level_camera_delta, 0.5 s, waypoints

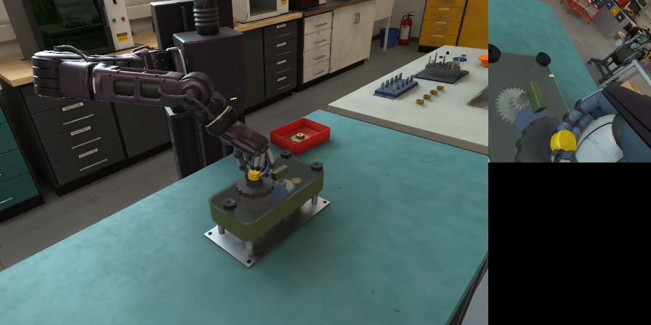R -3 378 602, 1 100 -1, 98 -1 -20, 17, tips 13 24 104, 21 53 105, 6 54 105, -8 36 47, -19 35 43. Camera 518, -3 51 86, 100 6 0

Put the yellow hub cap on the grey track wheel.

R500498500501500501486t501506498i500497499m500497499r500499499l500500499
